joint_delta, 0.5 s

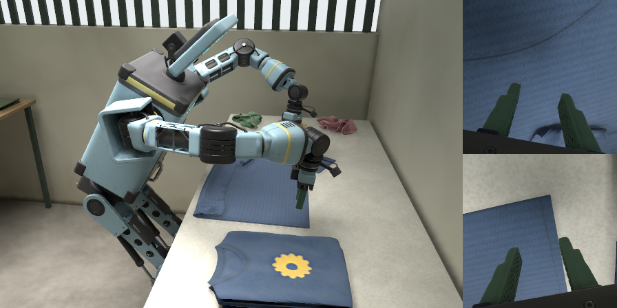R joints 130 35 -107 76 -75 87 -142, 588 -249 885, -13 0 -99, 0 -100 0, 44. L joints -28 144 36 88 136 -62 2, 543 267 882, -13 -20 -97, -37 -90 24, 44. Torso joints 362. Base. Camera 533 -1358 1540, -13 90 -41, 99 15 0

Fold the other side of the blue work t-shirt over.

R501500501500500501500500 L437539611419369490685500 T499
